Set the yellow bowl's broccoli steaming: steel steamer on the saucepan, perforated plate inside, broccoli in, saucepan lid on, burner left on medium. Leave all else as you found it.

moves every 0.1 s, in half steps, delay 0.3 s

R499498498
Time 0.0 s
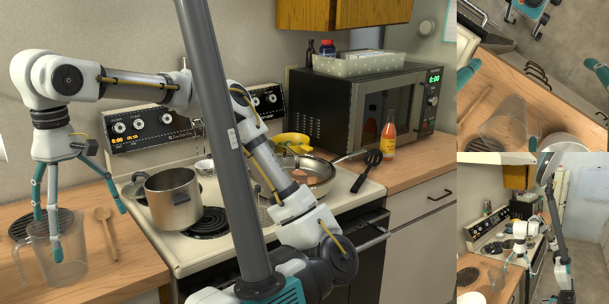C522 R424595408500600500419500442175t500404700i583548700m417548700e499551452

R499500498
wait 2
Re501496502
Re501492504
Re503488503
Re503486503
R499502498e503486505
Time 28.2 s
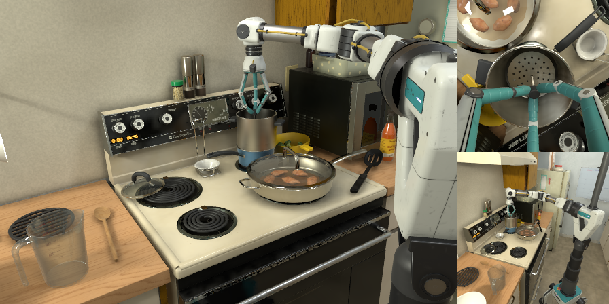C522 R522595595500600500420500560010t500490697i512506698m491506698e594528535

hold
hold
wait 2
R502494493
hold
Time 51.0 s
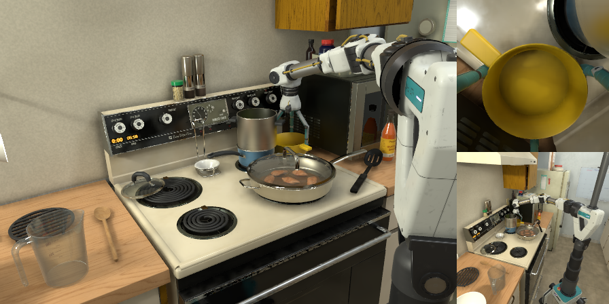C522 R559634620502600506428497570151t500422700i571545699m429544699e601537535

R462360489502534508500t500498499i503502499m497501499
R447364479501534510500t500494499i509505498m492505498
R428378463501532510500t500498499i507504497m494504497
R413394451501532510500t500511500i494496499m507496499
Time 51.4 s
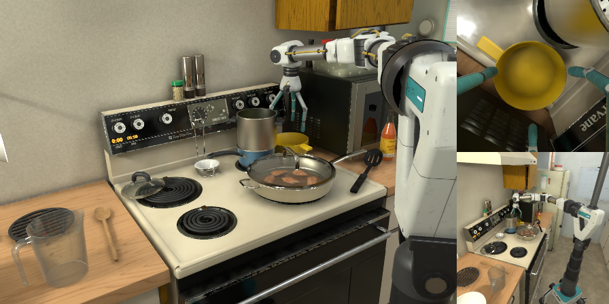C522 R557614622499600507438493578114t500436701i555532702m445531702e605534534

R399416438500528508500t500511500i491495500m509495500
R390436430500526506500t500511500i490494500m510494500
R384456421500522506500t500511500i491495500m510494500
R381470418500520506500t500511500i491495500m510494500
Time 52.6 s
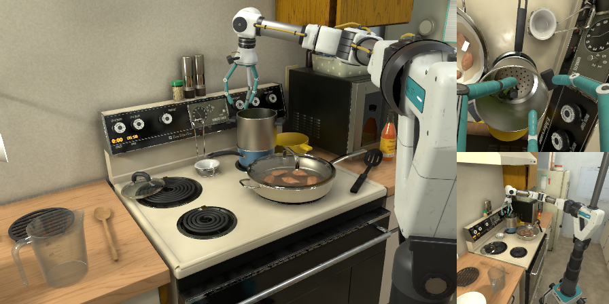C522 R509586593491599510475488596061t500467700i535520700m468519700e592531535

R381522416500516506500t500512497i486492496m516491496
R381526416500516506500t500500499i499499500m501500500
R383532417500518506500t500496501
R381534418500518506500
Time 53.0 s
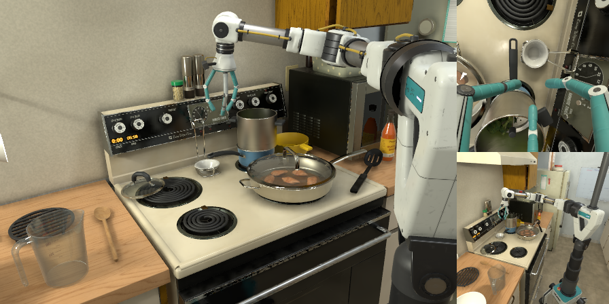C522 R489588580489599510484488598043t500473700i525515700m476514699e580532535

R383538419498518507500e411486478
R383542419498518509500m499500500e412488473
R385544423498518509500e413490467
R386548422500520508500
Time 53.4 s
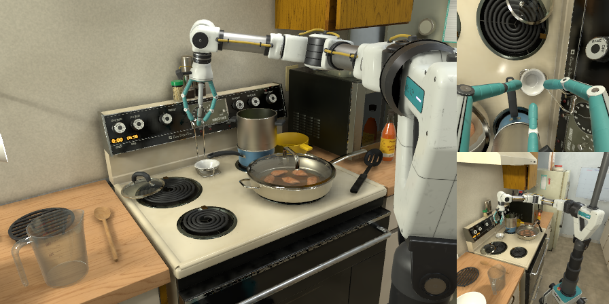C522 R470593567487599511494488599041t500473699i523513700m477514699e567534532

R387552424498520509500
R390558428498522509500
R398562434498524509500
R410562443498524509500
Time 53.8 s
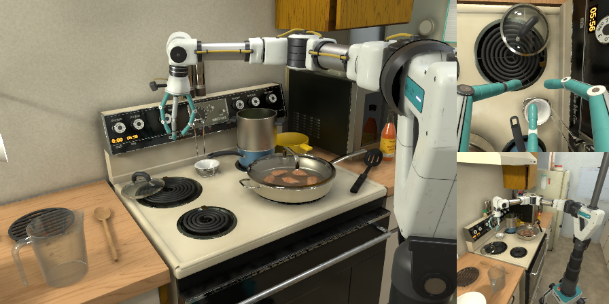C522 R451600555485598511504489599042t500473700i524513700m476514699e552533527

R429560459498524509500
R451554472498520509500
R473536484500514508500
R490518492
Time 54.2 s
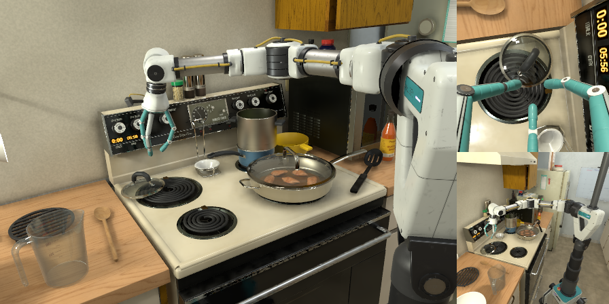C522 R433610545482598512517491598042t500473700i524513700m476514699e538537519

hold
hold
R501498496
hold
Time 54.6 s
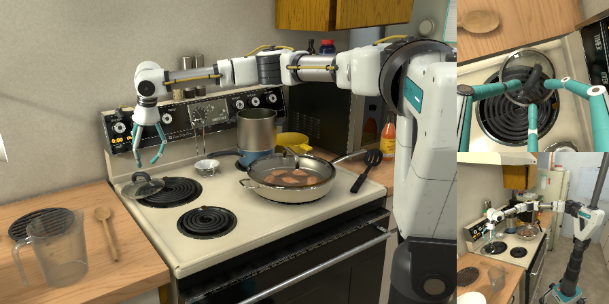C522 R426618542480597513527493596042t500473700i524513700m476514699e533541515

R501500498
R498518501
R495540505498500501500
R493552506
R493552506t500503500i497499500m502499500
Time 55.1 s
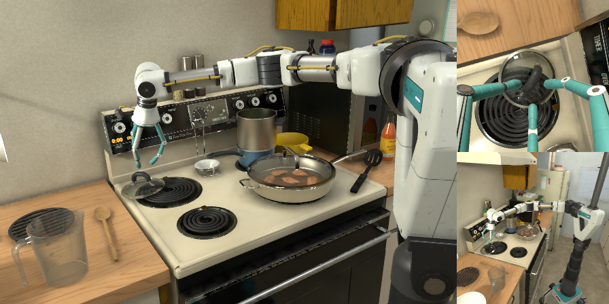C522 R426618542479597513527493596042t500473700i524513700m476514699e533542515

R495542503t500508500i492496500m507496500e474518478
R496534501t500512500i489494500m510494500
R498520501t500511500i490494500m510494500
R499508498502498499500t500507498i492495497m508495497
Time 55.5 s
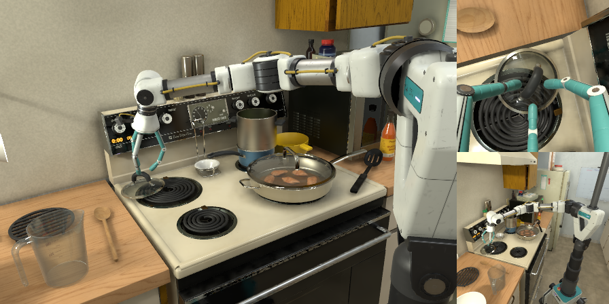C522 R425625543479597512527494596041t500473700i523513700m477513699e530545513

R501502498t500514494i483489492m517489492
Rt500524489i473482485m526483486
Rt500525489i473482485m527482486
Rt500526490i477481487m524482487
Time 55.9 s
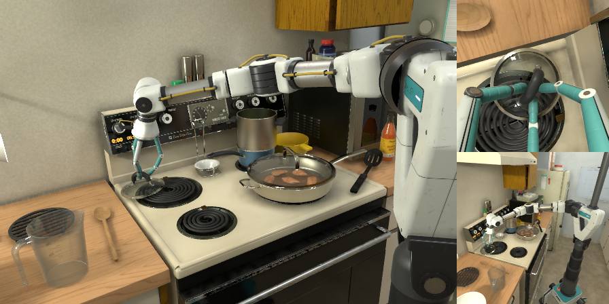C522 R424630544479597512527493596018t500484700i512509700m487509699e528546511

hold
hold
R503494497500502500500i479481488
hold
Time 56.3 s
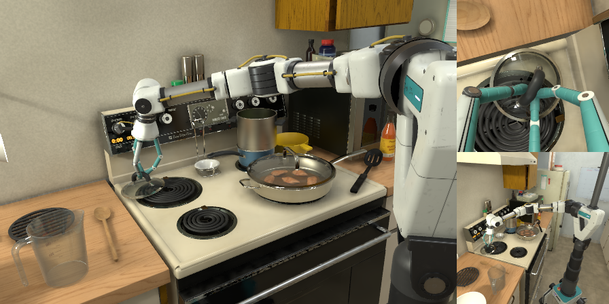C522 R424631544480597513526493596008t500486698i503508696m495507696e528546511

hold
hold
hold
R505494495
R507494494
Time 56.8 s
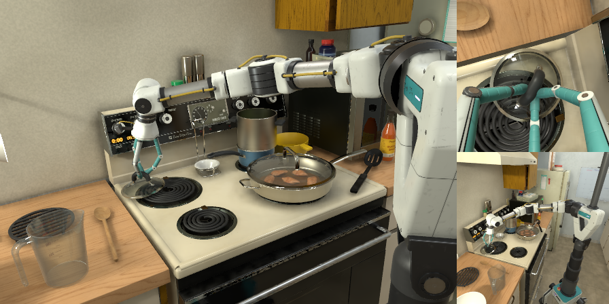C522 R424630544480597513527493596007t500486698i503507696m495507696e528546511

hold
R507494496
Ri479480488
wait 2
R509474494
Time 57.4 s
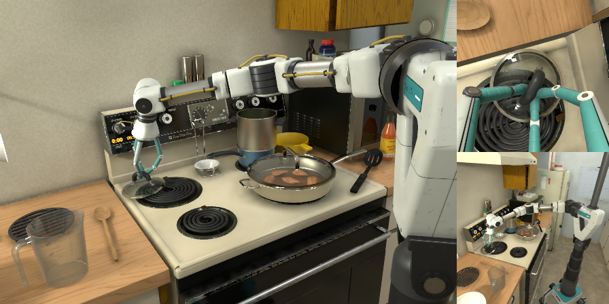C522 R424630544480597513527493596007t500486698i503507696m495507696e528546511

R514454492
R526426489501504502500
R541408489501506502500
R558394493499508502500i480479487m523482487e563458550
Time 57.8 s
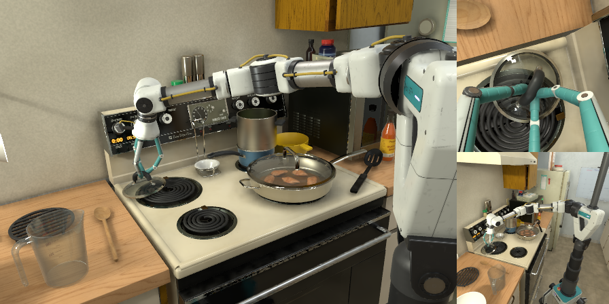C522 R425629543480597513527493596007t500486698i503507696m495507696e529546512

R574388497499508502500e578456554
R589388501499508502500e587454556
R601394506498508501500
R610402510498510501500
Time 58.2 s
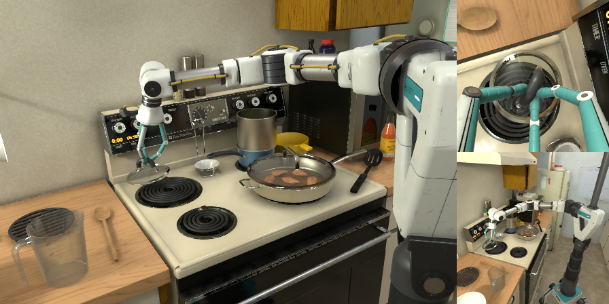C522 R431615543479597513530493595007t500486698i503507696m495506696e536541518

R616408515498510501500
R620416522500510500500
R623422528500508500500
R625430535498508501500
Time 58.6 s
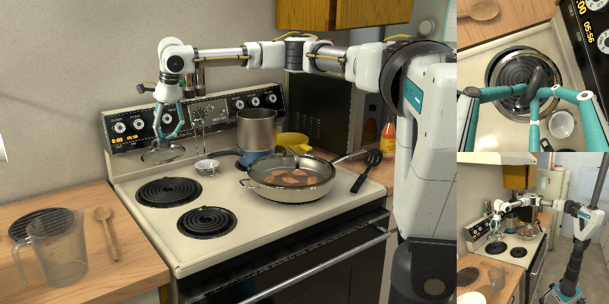C522 R446599544478597514535494594007t500485698i504507696m495506696e552534527

R623434542499510502500
R623442550499510502500m522482488
R622446557500510500500
R621454565498510501500
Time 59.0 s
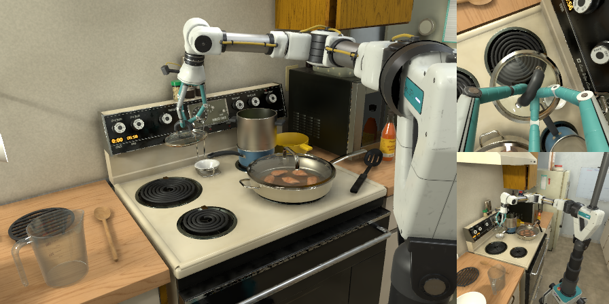C522 R465587550478596515539495592007t500485698i504507696m495506696e570532533

R620458570498510501500
R617466577499512502500
R615470581501512502500
R613476584501512502500i480478487
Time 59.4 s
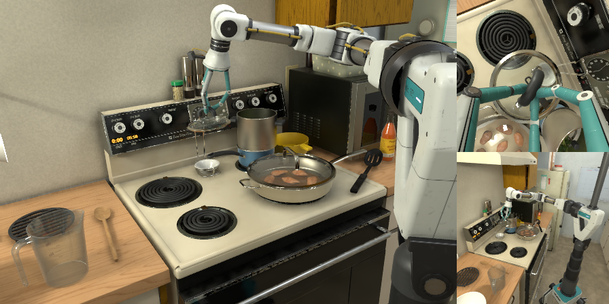C522 R484580560478596516544496590007t500485698i504507696m495506696e588531535

R610478589501512502500
R610482589501512502500
R608484589501512502500
R598486582501510502500
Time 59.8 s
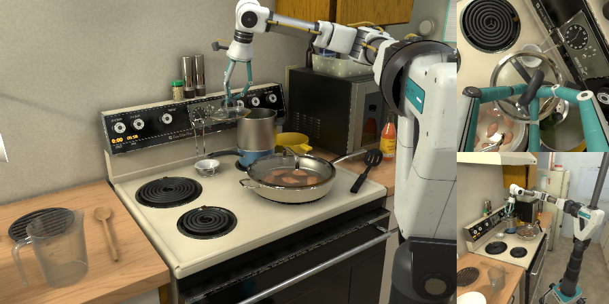C522 R502576573477596517550497587007t500485698i504506696m496506696e602531535

R587490570501510502500
R569496556501508502500
R552500542501506502500m521482488
R533500524
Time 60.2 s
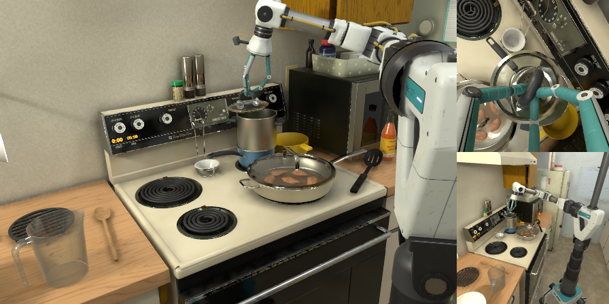C522 R519574588477596518555498583007t500485698i504506696m496506696e612532533

R519498509e502506501
R508496500500502500500e497506503
Re495504503
hold
